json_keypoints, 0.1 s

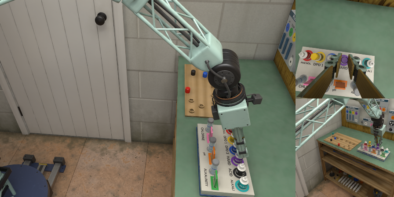R 1136 -37 99, 34 0 -94, 1 -100 0, 22. Camera 887 -667 821, -9 76 -64, 99 11 0
{"arm": {"points": [1095.0, -37.7, 212.2, 1136.0, -16.5, 99.5, 1136.4, -58.1, 99.5]}}

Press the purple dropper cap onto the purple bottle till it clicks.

{"arm": {"points": [1094.9, -37.7, 215.9, 1136.0, -27.2, 103.2, 1136.2, -47.2, 103.2]}}
